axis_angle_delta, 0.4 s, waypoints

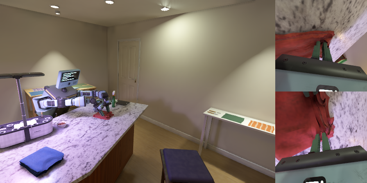R 758 -56 42, 45 24 -86, 88 0 47, 8. L 757 63 47, 45 -31 -84, 88 0 47, 9. Base. Camera 1607 -1334 727, -32 92 -25, 94 34 5

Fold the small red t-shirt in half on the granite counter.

right position: -0.4 -0.2 2.7; rotation: -0.36 -0.93 0.00 0.9; gripper: 1.4
left position: -0.5 0.3 2.6; rotation: -0.53 -0.85 0.02 0.7; gripper: 1.3
base: 0.0 0.0 0.0
